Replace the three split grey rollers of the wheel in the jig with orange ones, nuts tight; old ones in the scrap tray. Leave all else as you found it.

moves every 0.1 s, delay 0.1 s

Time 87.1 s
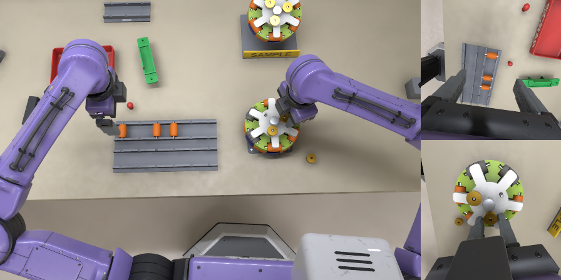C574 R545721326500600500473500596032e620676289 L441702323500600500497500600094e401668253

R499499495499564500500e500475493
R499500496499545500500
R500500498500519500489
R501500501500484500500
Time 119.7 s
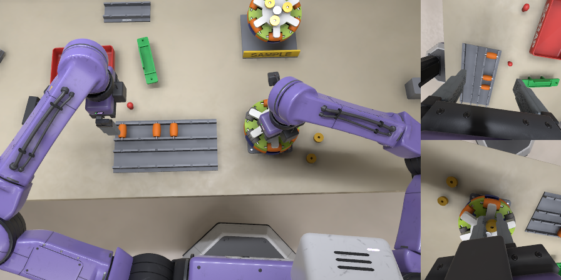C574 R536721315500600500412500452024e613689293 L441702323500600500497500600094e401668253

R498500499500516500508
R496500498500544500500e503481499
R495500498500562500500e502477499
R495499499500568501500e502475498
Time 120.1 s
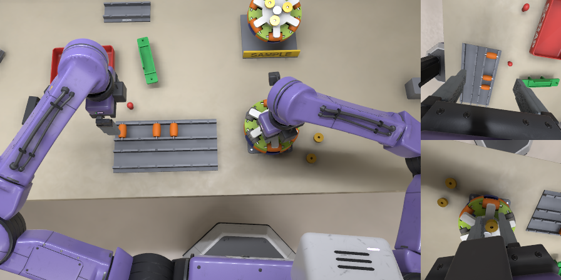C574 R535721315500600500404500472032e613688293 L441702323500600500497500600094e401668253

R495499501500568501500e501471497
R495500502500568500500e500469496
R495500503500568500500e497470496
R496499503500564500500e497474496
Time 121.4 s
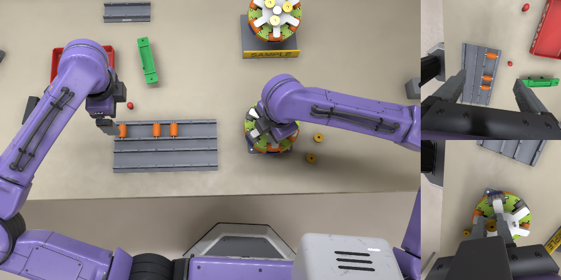C574 R532721316500600500449500586024e612671291 L441702323500600500497500600094e401668253

R504500497500439500500
R505500497500433500500e503531504
R506500498500432500500e502529503
R506500499500432500500e500532503
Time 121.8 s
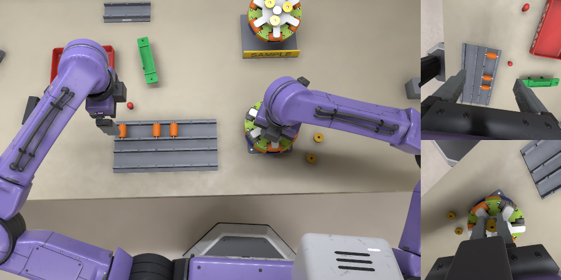C574 R534721315500600500405500530024e613679292 L441702323500600500497500600094e401668253

R506500501500432500500e499530502
R505500502500436500500e498529501
R503500501500455500500
R501500501500481500508
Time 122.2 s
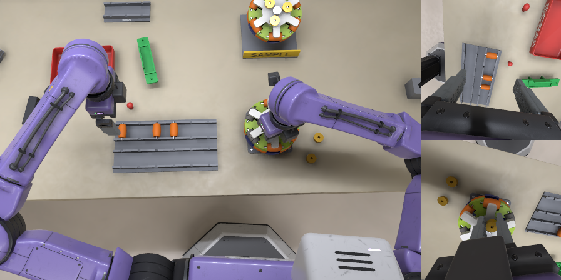C574 R536721315500600500415500447024e613691293 L441702323500600500497500600094e401668253

R498500499500517500500
R496500498500544500500e503480499
R495500498500562500500e502474499
R495500500500567500500e502474498
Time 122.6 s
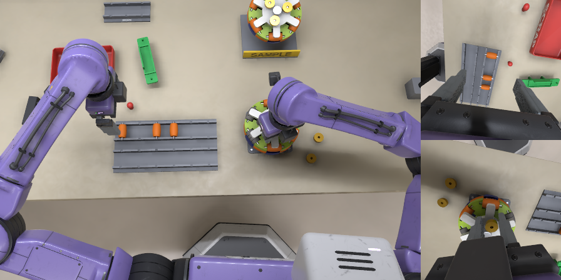C574 R535721315500600501404500472032e613688293 L441702323500600500497500600094e401668253

R495499501500568501500e501471497
R495500502500568501500e498471497
R495499503500568501500e498471496
R496499504499564500500e496473496
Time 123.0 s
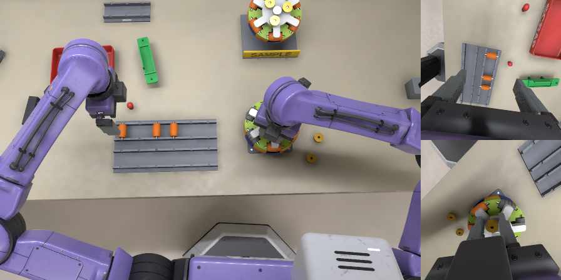C574 R533721315500600501415500553032e613678292 L441702323500600500497500600094e401668253

R498499503499545500500
R499500501500519500489
R501500498500483500500
R503500497500455500500e504519503
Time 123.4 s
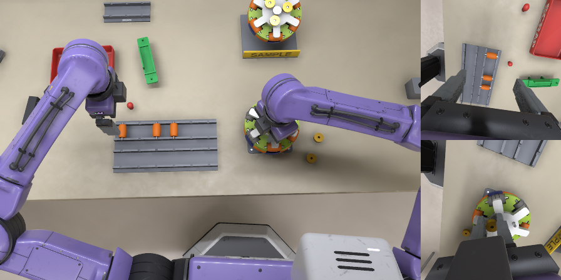C574 R532721316500600500445500583024e612671291 L441702323500600500497500600094e401668253

R505500496500438500500
R505500497500433500500e504531504
R506500498500432500500e503530503
R506500499500432500500e500532503
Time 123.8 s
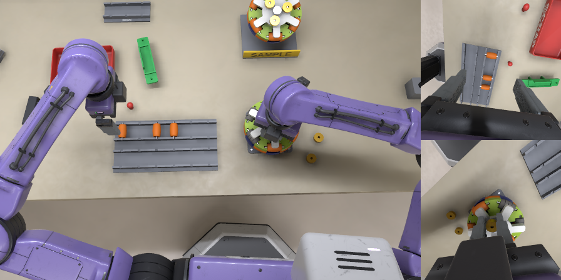C574 R534721315500600500405500531024e613678292 L441702323500600500497500600094e401668253

R506500501500432500500e500530502
R505500501500436500500e496529502
R503500501500455500500e497520501
R501500501500481500515
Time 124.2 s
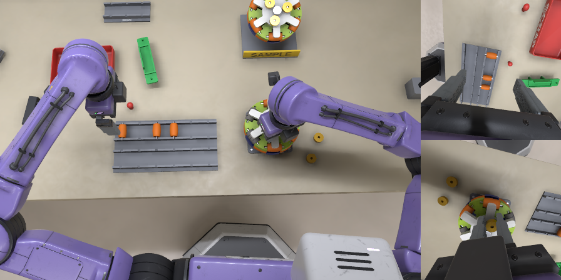C574 R536721315500600500415500448024e613691293 L441702323500600500497500600094e401668253

R498500499500516500508
R497500498500544500500e503481499
R495500499500562500500
R495500499500567500500e501471498
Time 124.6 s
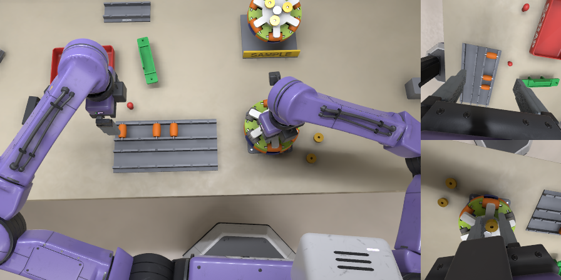C574 R535721315500600500404500472032e613688293 L441702323500600500497500600094e401668253

R495500501500568500500e501472497
R495499502500568501500e498473497
R495499503500568501500e498472496
R496500503500564500500e496473496
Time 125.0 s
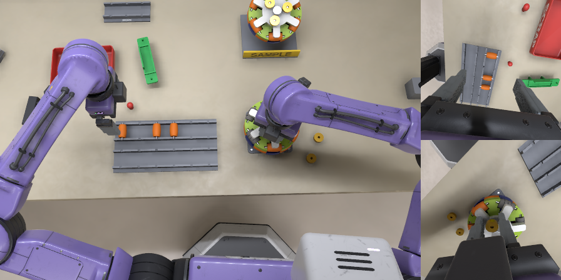C574 R533721315500600500421500562032e613676292 L441702323500600500497500600094e401668253

R498500503500545500500
R499499501500519500489
R501499499500483501500
R503500497500455500500e504520503
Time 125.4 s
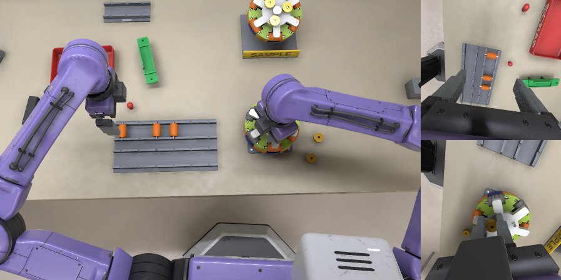C574 R532721316500600500449500586024e612671291 L441702323500600500497500600094e401668253

R504500496500438500500
R505500497500433500500e503530504
R506500498500432500500e503530503
R506500499500432500500e500530503
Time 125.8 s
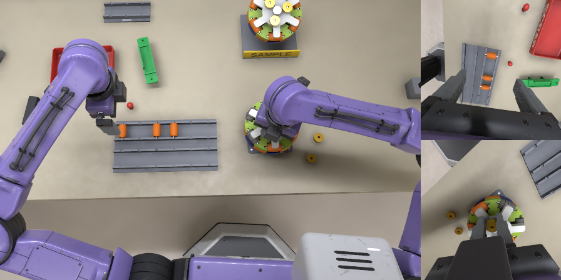C574 R534721315500600500405500530024e613678292 L441702323500600500497500600094e401668253

R506500501500432500500e500529502
R505500501500436500500e496527502
R503500501500455500500e497520501
R501500501500481500514
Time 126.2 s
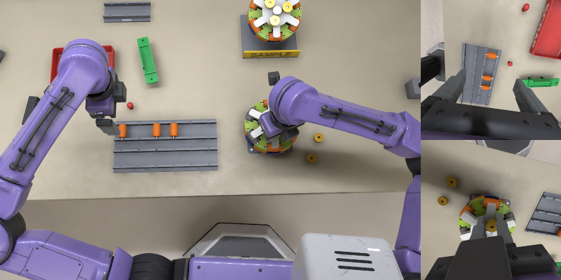C574 R536721315500600500412500452024e613689293 L441702323500600500497500600094e401668253

R498500499500516500508
R496500498500544500500e503482499
R495500499500562500500e501475499
R495500500500568500500e501472498
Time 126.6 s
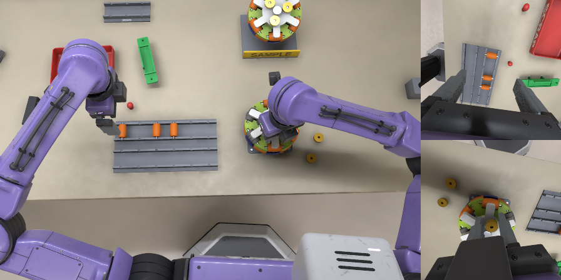C574 R535721315500600500402500482032e613686293 L441702323500600500497500600094e401668253

R495500501500568500500e500470497
R495499502500568500500e500470496
R495499503500568501500e498472496
R496499503500564501500e496474496
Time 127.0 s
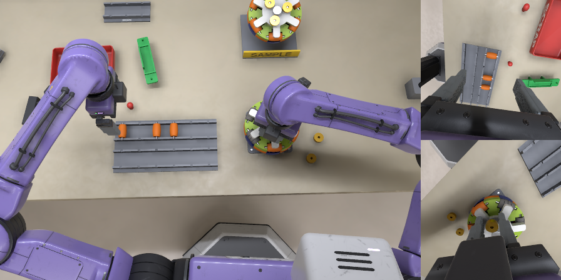C574 R533721315500600500421500562032e613675292 L441702323500600500497500600094e401668253

R498500502500545500500
R499500501
hold
hold
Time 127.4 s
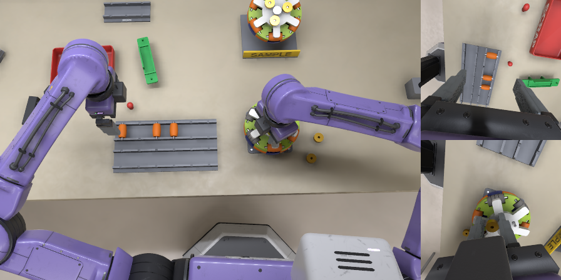C574 R532721316500600500451500587032e612671291 L441702323500600500497500600094e401668253

hold
R502500498500477500489
R503500497500454500500e502520504
R504500497500436500500
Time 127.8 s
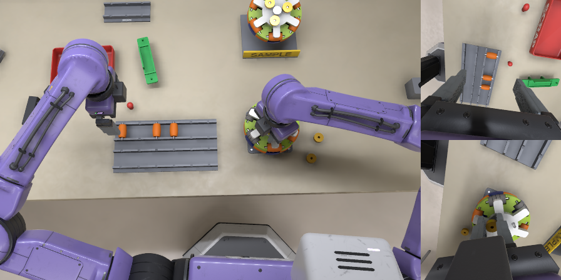C574 R533721316500600500440500580024e612671291 L441702323500600500497500600094e401668253

R505500497500432500500e504530504
R506500498500432500500e503530503
R506500499500432500500e500531503
R506500501500432500500e498531503
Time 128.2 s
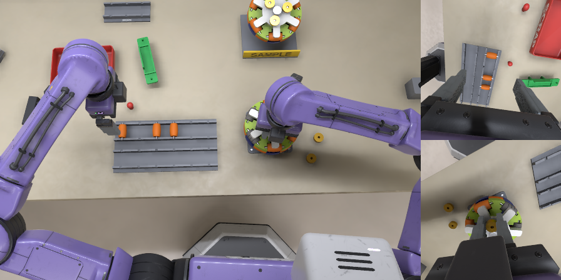C574 R534721315500600500401500510024e614681292 L441702323500600500497500600094e401668253

R505500502500436500500e499528501
R503500501500455500500e497519501
R501500501500481500508
R499500499500516500500
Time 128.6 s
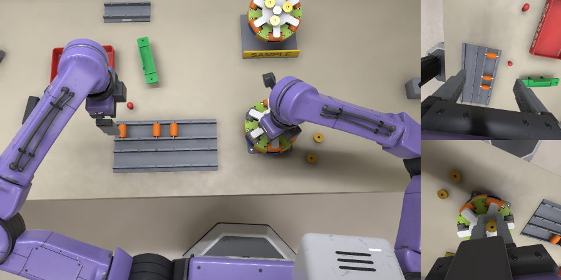C574 R536721315500600500417500445024e613690293 L441702323500600500497500600094e401668253

R496500498500545500500e503481499
R495500498500562500500e501474499
R494499500500567500500e501472498
R495499501500568500500e500470497
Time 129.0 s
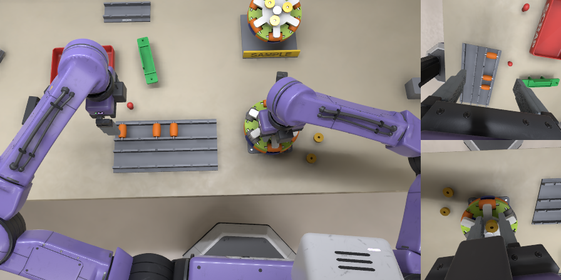C574 R534721315500600500400500503032e613683293 L441702323500600500497500600094e401668253

R495500502500568501500e500471496
R495500503500568501500e498473496
R496499504500564501500e498473495
R498499503500545500500e496481497
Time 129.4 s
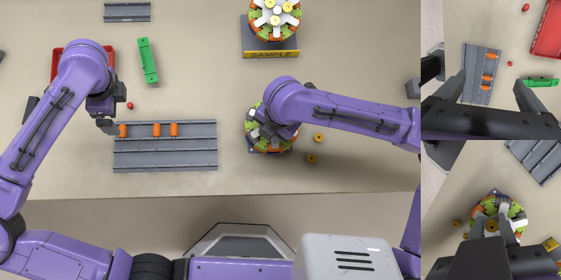C574 R533721316500600500435500576032e613673291 L441702323500600500497500600094e401668253

R499499501500519500489
R501500498500483500500
R503500497500455500500e504519503
R505500496500438500500
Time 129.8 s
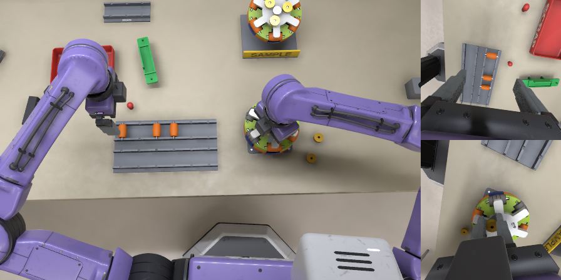C574 R532721316500600500439500579024e613671291 L441702323500600500497500600094e401668253

R505500497500433500500e504530504
R506500498500432500500e501532504
R506500499500432500500e501532503
R506500501500432500500e500530502
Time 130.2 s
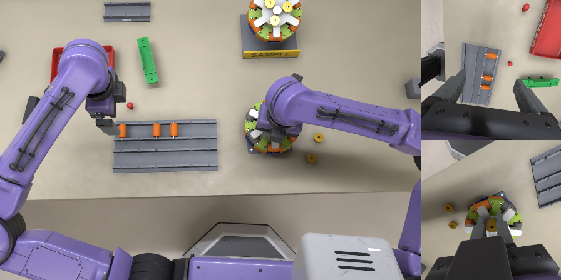C574 R534721315500600500401500510024e614681292 L441702323500600500497500600094e401668253

R505500502500436500500e496526502
R503500502500455500500
R501500501500481500515
R498500499500516500508
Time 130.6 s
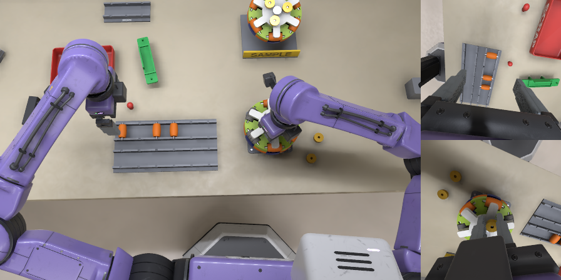C574 R536721315500600500417500444035e613691293 L441702323500600500497500600094e401668253

R496500498500544500500e502481499
R495500498500562500500e501476499
R495500499500567500500e501473498
R495500501500568500500e500471497
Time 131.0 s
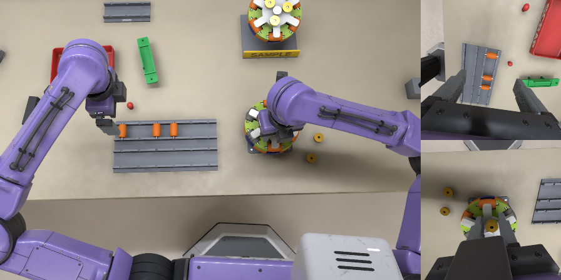C574 R534721315500600500400500503032e614683293 L441702323500600500497500600094e401668253

R495500502500568500500e499470496
R495499503500568500500e497471496
R496499504500564500500e498473495
R498499503500545501500
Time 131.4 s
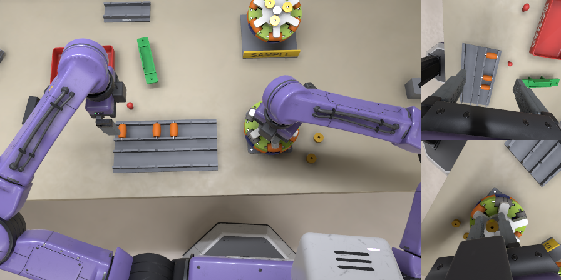C574 R533721315500600500428500569032e613675292 L441702323500600500497500600094e401668253

R499500501500519501489
R501500499500483500500
R503500497500455500500e502519504
R504500497500438500500
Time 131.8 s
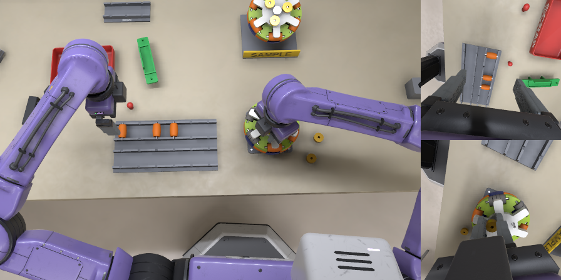C574 R533721316500600500439500579024e613671291 L441702323500600500497500600094e401668253

R505500497500433500500e502532505
R506500498500432500500e501532504
R506500499500432500500e500530503
R506500501500432500500e500530502
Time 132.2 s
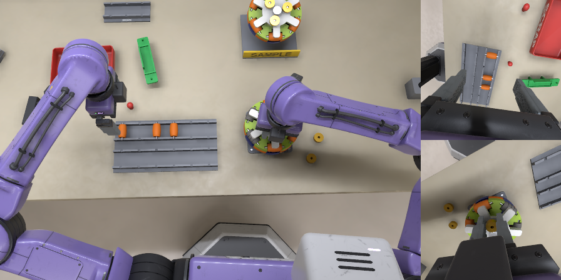C574 R534721315500600500401500510024e614681292 L441702323500600500497500600094e401668253

R505500502500436500500e499527501
R503500502500455500500e497519501
R501500501500481500508
R498500499500516500500
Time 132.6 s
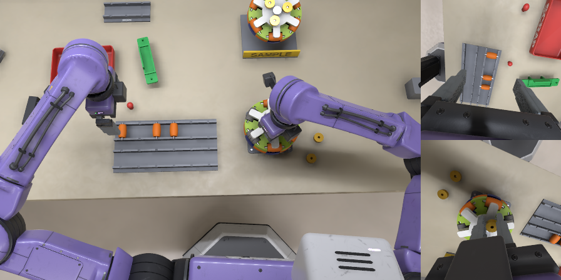C574 R536721315500600500417500445024e613690293 L441702323500600500497500600094e401668253

R496500498500545500500e503482499
R495500498500562500500e503473498
R495500499500567500500e500472498
R495500501500568500500e500471497
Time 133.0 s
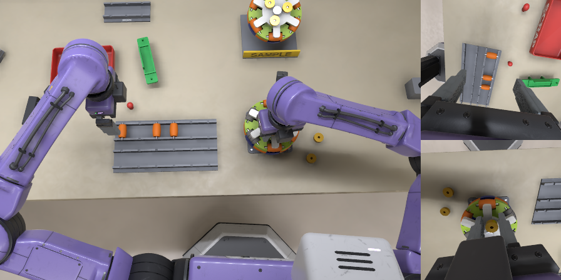C574 R535721315500600500400500493032e614685293 L441702323500600500497500600094e401668253

R495499502500568500500e500471496
R495499503500568500500e497471496
R496499504500564500500e497473495
R497499503500545500500
